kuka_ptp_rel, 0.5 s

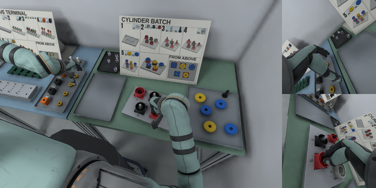R joints 7 34 -4 130 84 -105 19, 367 -213 57, 0 0 -100, 68 74 0, 4, tips 12 30 104, 20 44 106, 5 48 105. L joints 79 66 -81 138 80 -109 144, 403 180 131, 0 -1 -100, -96 -27 0, 76, tips 13 6 104, 17 -83 105, 3 -83 105. Torso joints 283. Base. Camera 74 -296 661, 50 24 -83, 32 -94 -8

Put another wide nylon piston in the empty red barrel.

R: PTP_REL {A1 0.32, A2 0.37, A3 -0.03, A4 0.24, A5 0.41, A6 -0.22, A7 0.64}
R: GRIP(11.3)
R: SET_thumb({thumb_x -0.6, thumb_y -8.7, thumb_z 1.4})
R: SET_index({index_x 1.3, index_y 6.9, index_z 1.4})
R: SET_middle({middle_x 0.1, middle_y 6.6, middle_z 1.5})
L: GRIP(75.9)
